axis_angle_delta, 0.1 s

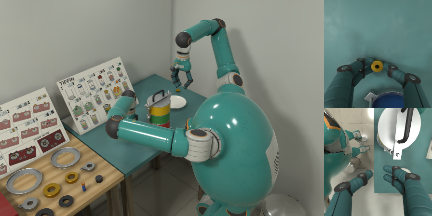R 279 -162 1145, 0 -1 -100, 96 -26 0, 23, tips 0 -21 145, 12 20 146, -12 20 147. L 491 -2 876, 1 0 -100, 24 -97 0, 19, tips 0 18 145, 12 -17 146, -12 -18 146. Base. Camera -191 1120 1945, 34 -75 -57, -91 -41 0

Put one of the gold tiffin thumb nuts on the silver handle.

right position: 0.0 0.0 0.0; thumb: 0.0 0.0 0.0; index: 0.0 0.0 0.0; middle: 0.0 0.0 0.0
left position: -0.3 0.2 1.2; rotation: 0.86 0.51 0.00 0.1; gripper: 0.4; thumb: 0.0 -1.0 -0.4; index: 0.0 0.8 -0.3; middle: 0.0 0.8 -0.2
base: 0.0 0.0 0.0
